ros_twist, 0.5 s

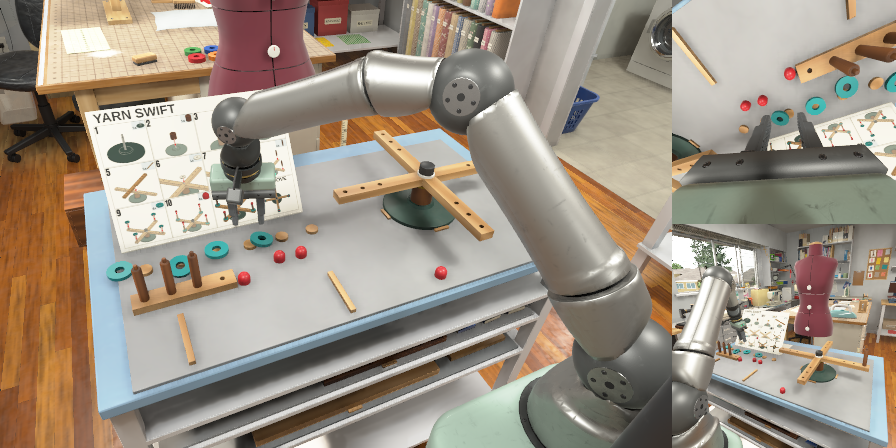R 590 325 154, 16 -6 -98, 31 95 -1, 38. Base. Camera -119 496 714, 70 -36 -62, -42 -91 5

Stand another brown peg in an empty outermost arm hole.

twist: {linear: {x: -0.023, y: 0.215, z: -0.023}, angular: {x: 0.01, y: -0.01, z: 0.11}}
gripper: {position: 0.038}
cmd_vel: {linear: {x: 0.000, y: 0.000}, angular: {z: 0.000}}
